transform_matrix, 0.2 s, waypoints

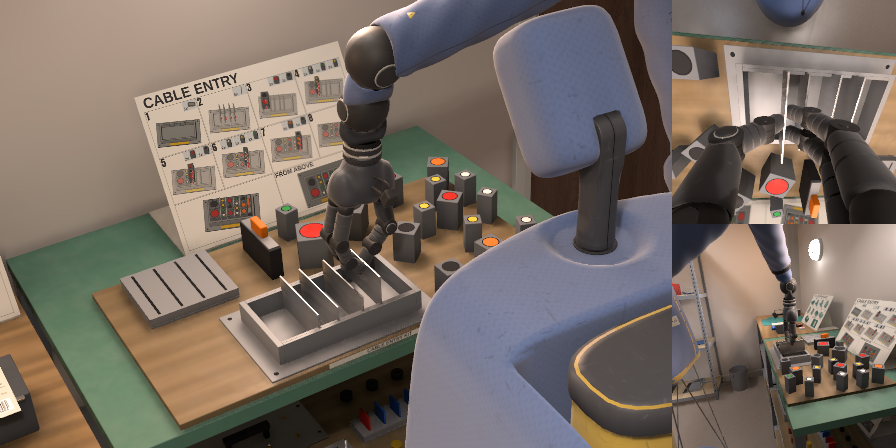R 663 -25 988, 1 8 -100, -7 99 8, 0, tips 0 -10 176, 15 10 178, -15 10 177. Camera -682 598 1972, 78 -34 -53, -44 -90 -7
matrix: -0.998 -0.070 0.006 0.663 -0.069 0.994 0.081 -0.025 -0.012 0.081 -0.997 0.988; gripper: 0.000; thumb: 0.000 -0.010 0.176; index: 0.015 0.010 0.178; middle: -0.015 0.010 0.177

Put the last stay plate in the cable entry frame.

matrix: -0.998 -0.069 -0.002 0.664 -0.069 0.994 0.086 -0.026 -0.004 0.086 -0.996 0.976; thumb: 0.000 0.012 0.164; index: 0.015 -0.007 0.170; middle: -0.015 -0.007 0.168
